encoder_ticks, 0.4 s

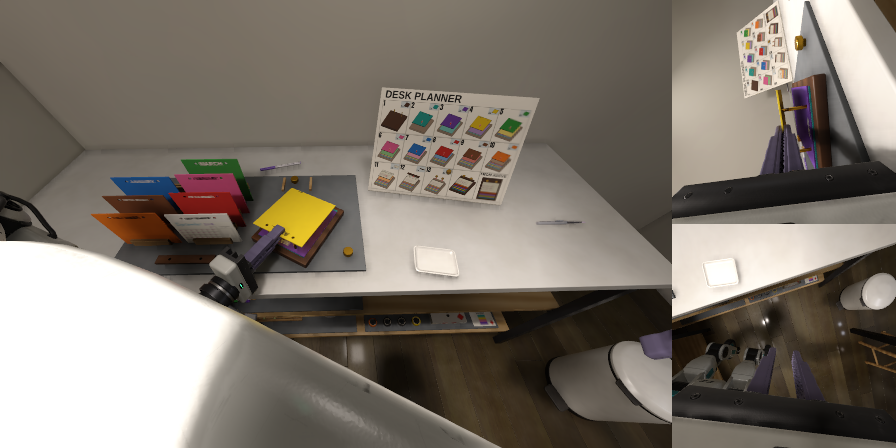R joints 119 74 -104 124 -76 97 -130, 350 -320 1031, 0 0 -100, 0 -100 0, 30. L joints 40 73 -117 124 -75 -80 -139, 391 297 883, 99 -9 -7, -7 1 -100, 2. Torso joints 379. Base. Head 24 52. Camera 139 31 1342, 57 25 -78, 41 -91 0
3398,2892,864,3460,1182,3150,567,30,2500,2877,716,3458,1198,1134,466,2,379,0,0,2048,2322,2635

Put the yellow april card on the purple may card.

3397,2892,864,3460,1182,3150,567,30,2494,2868,716,3444,1196,1130,472,0,379,0,0,2048,2322,2634
